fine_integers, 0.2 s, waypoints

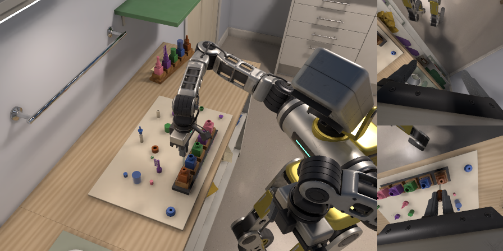R 391 -229 998, 0 -1 -100, 70 72 -1, 11. L 329 234 1203, 0 0 -100, 0 100 0, 110. Base. Camera 640 445 1837, -26 -66 -70, -94 35 1
39062,-22922,99837,11832,29087,-181,1117,32931,23425,120349,1,-31415,6,11000,0,0,0

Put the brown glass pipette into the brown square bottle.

39128,-22217,99594,11831,29096,-89,41,32913,23371,120368,-1,-31415,11,11000,12,-1,1
